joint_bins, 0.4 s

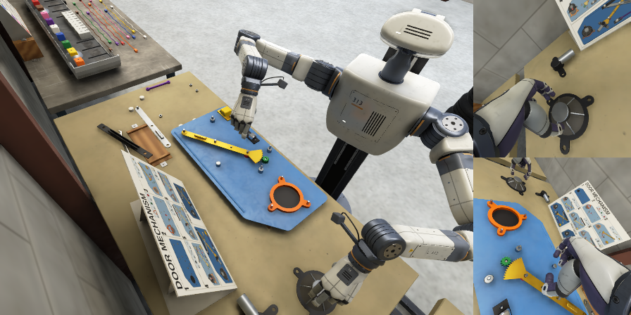R joints 116 88 -98 132 91 -69 21, 421 -300 163, 0 0 -100, 91 42 0, 22, tips 16 21 107, 16 73 108, 6 44 74, -10 40 66, -21 39 59. L joints 73 39 -67 92 54 -74 40, 660 172 67, 0 0 -100, -99 15 0, 62, tips 14 -9 124, 24 -85 126, 6 -85 125, -10 -40 66, -21 -39 59. Torso joints 617. Base. Camera 979 69 826, -52 -37 -77, -64 77 6

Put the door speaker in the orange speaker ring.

128 128 128 128 128 128 128 59 128 128 128 128 128 128 128 128 128 128 128 128 128 128 128 122 128 126 128 122 132 131 163 128 128 128 128 128 128 128 128 128 128 128 128 128 128 128 128 128 128 128
